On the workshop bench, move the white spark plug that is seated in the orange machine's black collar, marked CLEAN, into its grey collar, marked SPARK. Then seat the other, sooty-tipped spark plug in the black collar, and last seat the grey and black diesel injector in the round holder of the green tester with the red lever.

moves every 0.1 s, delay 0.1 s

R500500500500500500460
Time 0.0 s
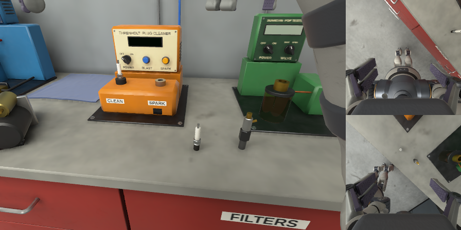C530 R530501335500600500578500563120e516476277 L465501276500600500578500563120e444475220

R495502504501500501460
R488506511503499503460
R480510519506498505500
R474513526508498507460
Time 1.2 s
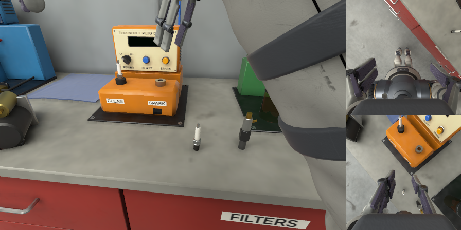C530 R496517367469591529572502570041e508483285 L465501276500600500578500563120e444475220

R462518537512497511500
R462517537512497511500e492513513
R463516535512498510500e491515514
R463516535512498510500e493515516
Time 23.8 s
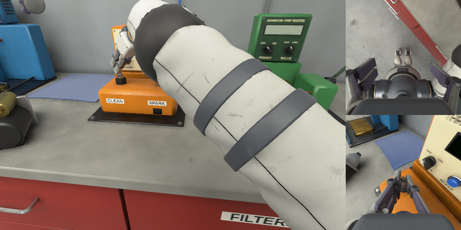C530 R455541404442564550566500575012e501510309 L465501276500600500578500563120e444475220

R500500500500500500539
hold
hold
hold
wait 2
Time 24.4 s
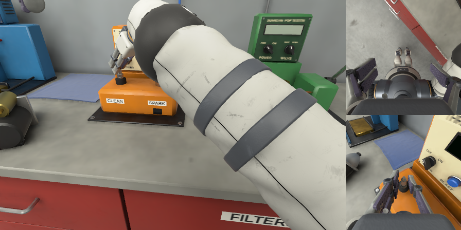C530 R455541404442564550566500575046e501510309 L465501276500600500578500563120e444475220

hold
R504493497
R508485493499500499500
R515475488
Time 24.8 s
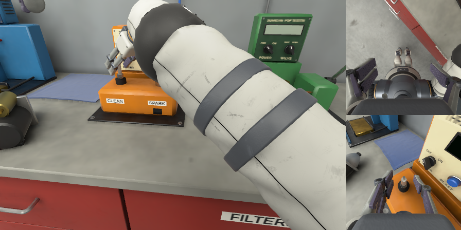C530 R456539403442564550566500575051e501508307 L465501276500600500578500563120e444475220

R521470484
R532479478499499499500
R541494473498498498500e498477475
R546506470498497498500e498481477
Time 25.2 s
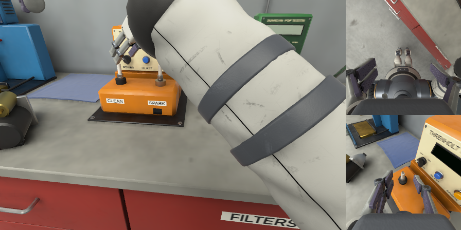C530 R467530396443565550565500576051e501498299 L465501276500600500578500563120e444475220

R548509470498497497500e501483481
R549510470497497497500e506483485
R548509470497497496500e508484488
R549510469497497496500e509486491
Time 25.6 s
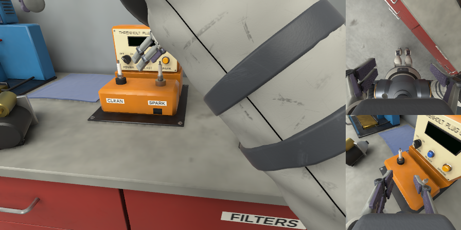C530 R487533383443568546562500578051e502490291 L465501276500600500578500563120e444475220

R548510469497497497500e510487493
R548510470496497497500e513487496
R549509470496497496500e516487498
R549510470497497496500e517488500
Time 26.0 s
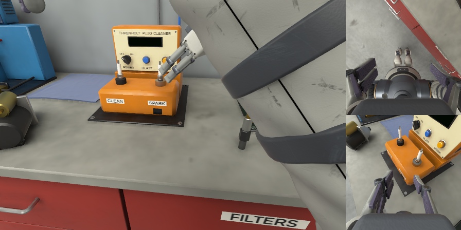C530 R506537371444571542559499581051e507485288 L465501276500600500578500563120e444475220

R549511470497497497500e518489501
R549509470497497497500e514495507
R549511470496497497500e507504516
R548509471497497497500e511503517
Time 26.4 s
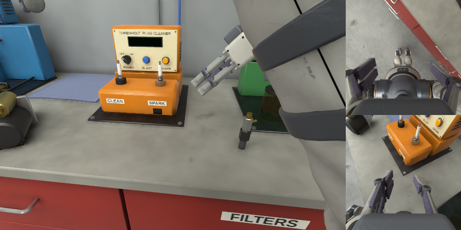C530 R527541359445574538556499583051e513483291 L465501276500600500578500563120e444475220

R547510471497497497500e519497514
R544510472497498497500e520499515
R539508476498498497500e518501515
R532508481498498497500e516502513
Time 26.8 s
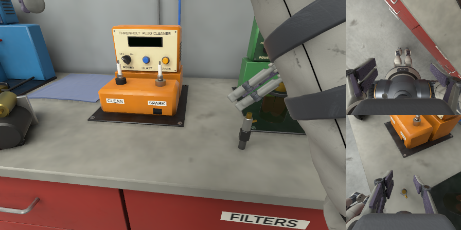C530 R546544347446577534553500585051e520482297 L465501276500600500578500563120e444475220

R523505486498498498500e515499508
R516503490
R510502494
R505502498499500499500
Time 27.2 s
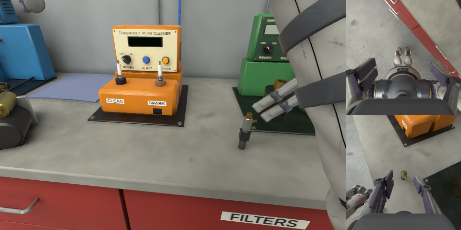C530 R554546342447578532552500586051e525482299 L465501276500600500578500563120e444475220

hold
R500500500
hold
hold
